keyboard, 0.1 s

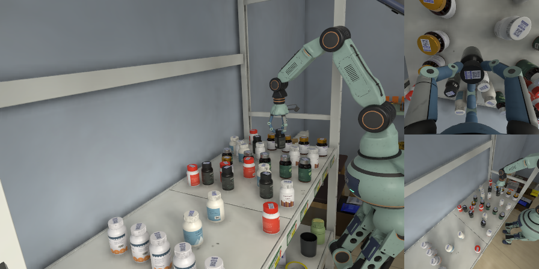R 387 443 1528, 1 100 0, -71 0 -71, 39, tips 0 -26 145, 25 13 145, -24 13 146. Base. Camera 601, -2 27 96, 100 8 0

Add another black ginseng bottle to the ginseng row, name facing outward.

> a9 r17 s14 e3 x15
